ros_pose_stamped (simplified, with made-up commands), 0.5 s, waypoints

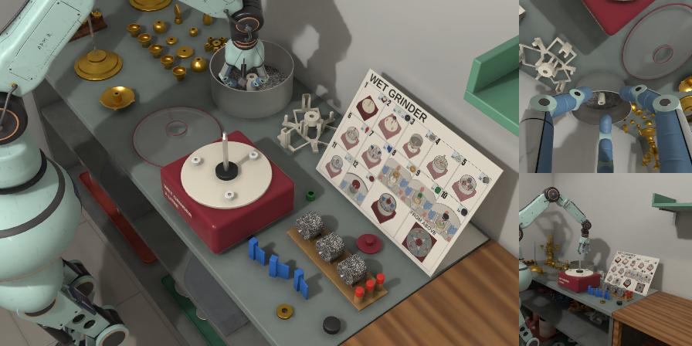R 559 -64 243, 15 26 -96, -38 91 18, 42, tips 0 -29 147, 25 15 146, -26 15 147. Base. Camera -229 -1202 1365, 41 55 -73, 81 -59 0
pose: {position: {x: 0.5586, y: -0.0637, z: 0.2429}, orientation: {x: -0.185, y: 0.971, z: 0.113, w: 0.097}}
gripper: {position: 0.0421}
thumb: {thumb_x: 0.0000, thumb_y: -0.0286, thumb_z: 0.1469}
index: {index_x: 0.0251, index_y: 0.0145, index_z: 0.1464}
middle: {middle_x: -0.0256, middle_y: 0.0146, middle_z: 0.1468}
base: {forward: 0.0000, left: 0.0000, turn_left: 0.000}

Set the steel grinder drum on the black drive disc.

pose: {position: {x: 0.6726, y: 0.0677, z: 0.1584}, orientation: {x: -0.355, y: 0.931, z: 0.008, w: 0.082}}
gripper: {position: 0.0416}
index: {index_x: 0.0255, index_y: 0.0141, index_z: 0.1471}
middle: {middle_x: -0.0255, middle_y: 0.0146, middle_z: 0.1469}
